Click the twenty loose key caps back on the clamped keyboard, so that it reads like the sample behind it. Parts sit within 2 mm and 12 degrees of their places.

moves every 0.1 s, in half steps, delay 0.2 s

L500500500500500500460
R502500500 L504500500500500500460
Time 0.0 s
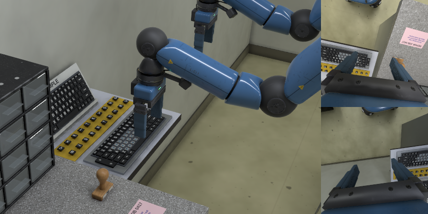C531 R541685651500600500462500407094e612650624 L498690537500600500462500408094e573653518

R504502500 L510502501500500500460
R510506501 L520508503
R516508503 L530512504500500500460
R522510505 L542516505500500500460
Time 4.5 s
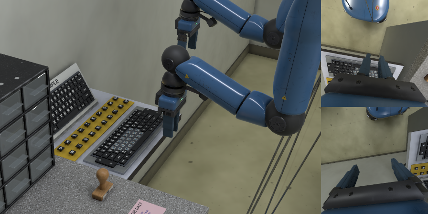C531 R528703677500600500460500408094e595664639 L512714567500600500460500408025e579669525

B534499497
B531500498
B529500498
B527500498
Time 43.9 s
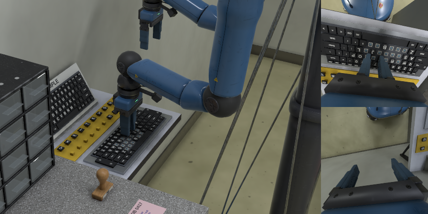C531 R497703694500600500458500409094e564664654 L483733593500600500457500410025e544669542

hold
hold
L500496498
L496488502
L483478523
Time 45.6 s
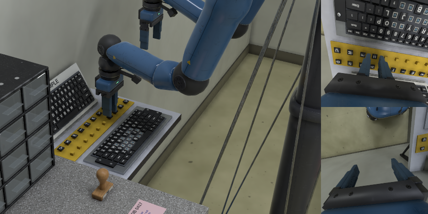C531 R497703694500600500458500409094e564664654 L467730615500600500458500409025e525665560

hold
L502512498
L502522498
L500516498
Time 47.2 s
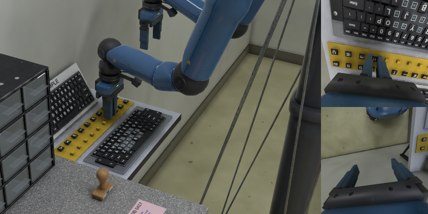C531 R497703694500600500458500409094e564664654 L467733615500600500458500409016e525665560

L541486445
L548490435
L550496431
L548504433
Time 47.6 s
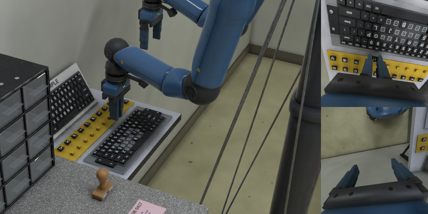C531 R497703694500600500458500409094e564664654 L474729605500600500458500409016e532668553

L540510443
L531512456
L520508473
L511506487
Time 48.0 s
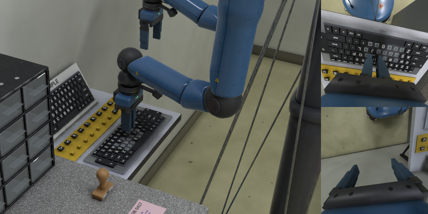C531 R497703694500600500458500409094e564664654 L484730591500600500458500409016e545669541

L504504496
hold
hold
hold
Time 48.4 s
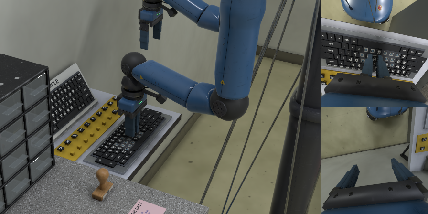C531 R497703694500600500458500409094e564664654 L486731588500600500458500409016e548669538

hold
L500504500
L500510500
L500510500
L500506500500500500509
hold
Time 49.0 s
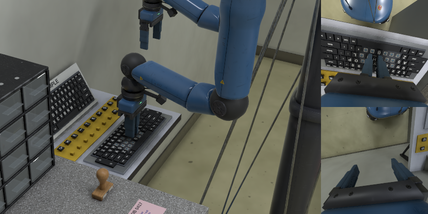C531 R497703694500600500458500409094e564664654 L486732588500600500458500409016e548669539

hold
hold
hold
hold
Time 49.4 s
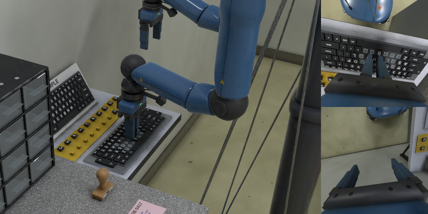C531 R497703694500600500458500409094e564664654 L486733588500600500458500409020e548669539

hold
L500494502
L502490506
L507494514
L509500519
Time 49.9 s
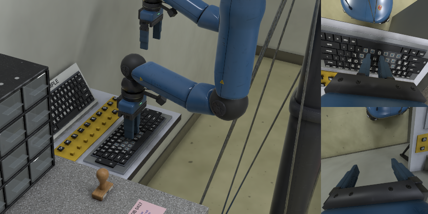C531 R497703694500600500458500409094e564664654 L486732589500600500458500409025e548669539

L507508516
L502512506
L500508500
hold
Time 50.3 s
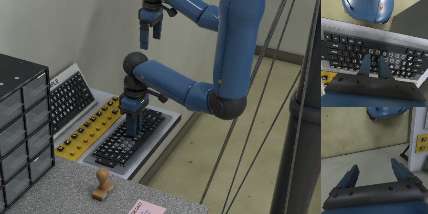C531 R497703694500600500458500409094e564664654 L487733592500600500458500409025e547669539

hold
hold
L500496500
L498488504
L487480523
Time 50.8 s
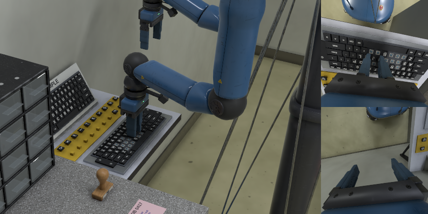C531 R497703694500600500458500409094e564664654 L487733592500600500458499409025e547669539

L475478546
L466484564
L459490577
L455496581
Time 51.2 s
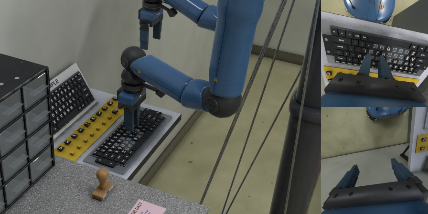C531 R497703694500600500458500409094e564664654 L484729597500600500458500409025e543669543

L457500579
L464504568
L473506554
L484506533
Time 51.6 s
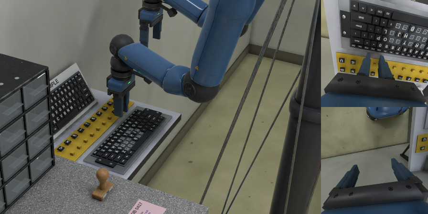C531 R497703694500600500458500409094e564664654 L475729615500600499458499409025e530667557

L493504514
L496500504
hold
hold
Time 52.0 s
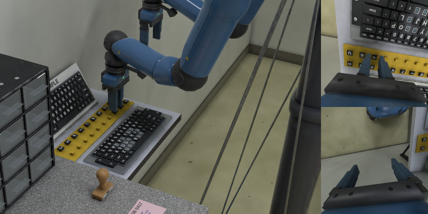C531 R497703694500600500458500409094e564664654 L471730623500600499458499409025e524664564

hold
L500514500
L498524498
L498518498
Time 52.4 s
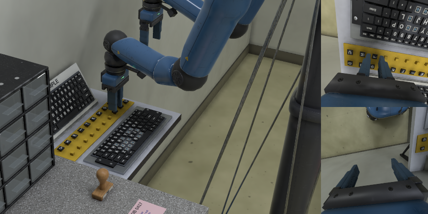C531 R497703694500600500458500409094e564664654 L470730623500600500458500409025e524664564

hold
hold
L502500500500500500489
hold
L500500500
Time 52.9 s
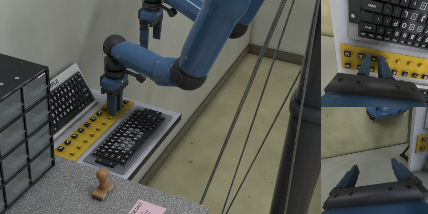C531 R497703694500600500458500409094e564664654 L470734623500600500458500409025e524664565

hold
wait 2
L500498500
L500490500
L502484496500494500500
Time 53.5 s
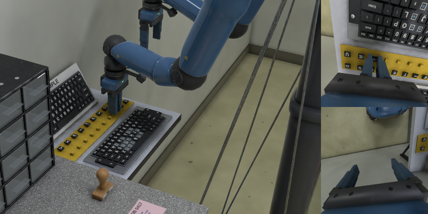C531 R497703694500600500458500409094e564664654 L470734623500600500458500409016e524664565

L508482473500470500500
L513484449502446500500
L517486429502428500500
L523490416500416500500
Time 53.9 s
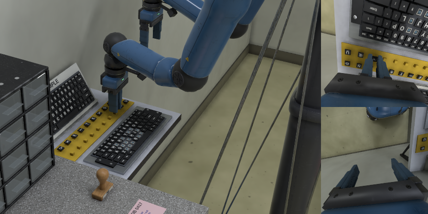C531 R497703694500600500458500409094e564664654 L471731621500600500468500405016e525665562

L524494412500412500500
L524498412500412500500
L523502414500414498500
L523506416498414498500
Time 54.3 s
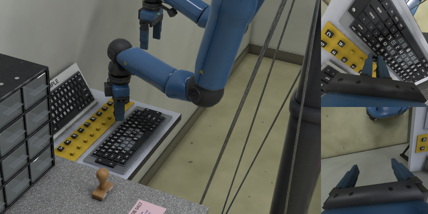C531 R497703694500600500458500409094e564664654 L476729603500600501528501404016e536668549

L519510429498422500500
L514510443500434500500
L510508463500458500500
L505506484498482500500
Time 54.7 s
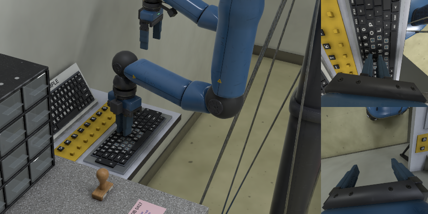C531 R497703694500600500458500409094e564664654 L480730585500600500580500441016e547669540

L502502494498494500500
hold
L500500500
hold
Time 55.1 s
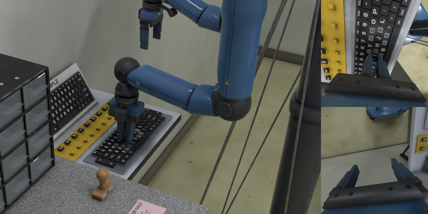C531 R497703694500600500458500409094e564664654 L482731580500600500591500458016e550669538

hold
L500506500
L500510502
L500508502
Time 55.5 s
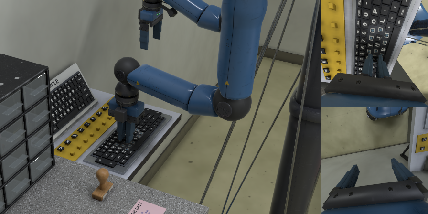C531 R497703694500600500458500409094e564664654 L482731580500600500591500458016e550669538

L500506500500500500509
hold
hold
hold
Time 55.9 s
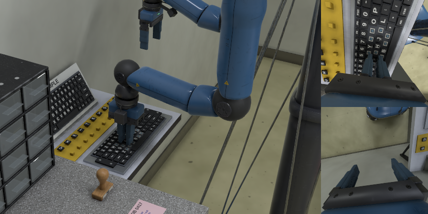C531 R497703694500600500458500409094e564664654 L482733580500600500591500458016e550669538

L500500500
L498496500
L494490502
L486492507
L479500509
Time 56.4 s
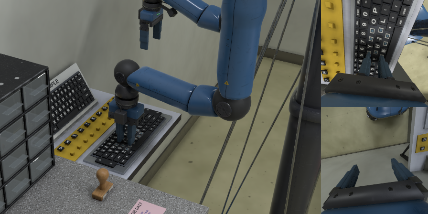C531 R497703694500600500458500409094e564664654 L482733580500600500591500458025e550669538

L484508507
L494512502
L500508500
hold
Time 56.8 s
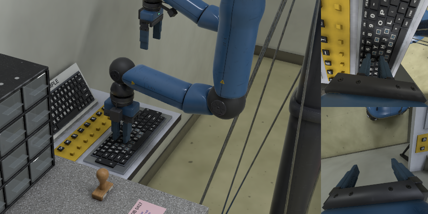C531 R497703694500600500458500409094e564664654 L478733581500600500591500458025e547669540

hold
hold
L502498500
L500488506500506500500
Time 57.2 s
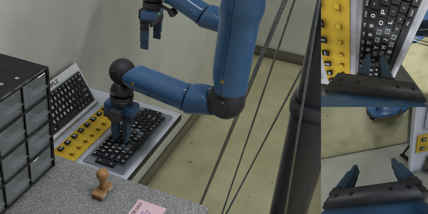C531 R497703694500600500458500409094e564664654 L478733581500600500591500458025e546669540

L498480530500528500500
L498480556500554500500
L495484580500574500500
L492490595500584500500
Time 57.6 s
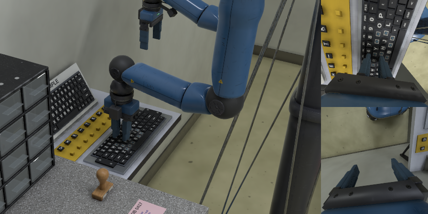C531 R497703694500600500458500409094e564664654 L478731584500600500586500450025e545669541

L493494601500586500500
L493498603500586500500
L493500603502588500500
L492502599502586500500
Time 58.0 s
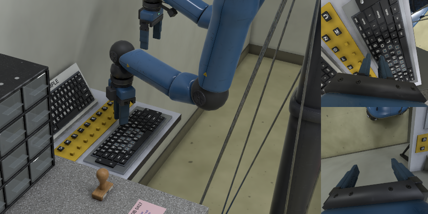C531 R497703694500600500458500409094e564664654 L477728604500600500541500409025e535668550

L493504583500578500500
L494506565500566500500
L497506540502542500500
L499502520502518500500
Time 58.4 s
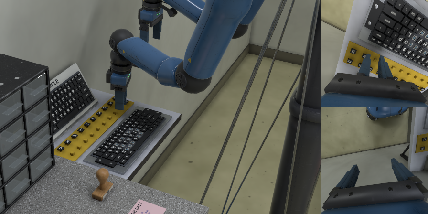C531 R497703694500600500458500409094e564664654 L475729626500600500478499402025e526664564

L500500506500506500500
hold
hold
hold
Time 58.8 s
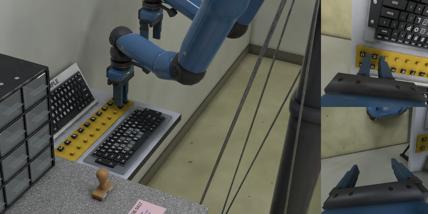C531 R497703694500600500458500409094e564664654 L474730632500600500458500409025e523662569

L500512500
L500522498
L500518498
L500508500
